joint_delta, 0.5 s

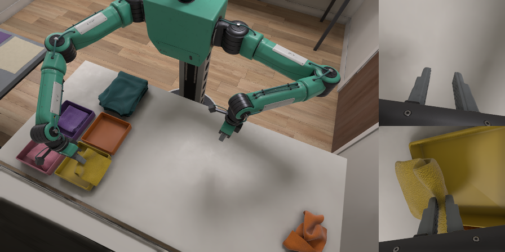R joints 88 24 -104 53 -63 68 -157, 776 -166 99, 0 35 -94, -1 -94 -35, 12. L joints 88 80 -85 128 91 -84 -48, 445 363 193, 9 -10 -99, -99 8 -9, 34. Torso joints 610. Base. Camera 935 379 1049, -47 -17 -86, -40 91 4

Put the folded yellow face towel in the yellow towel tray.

R494509507499506499488497 B500500500
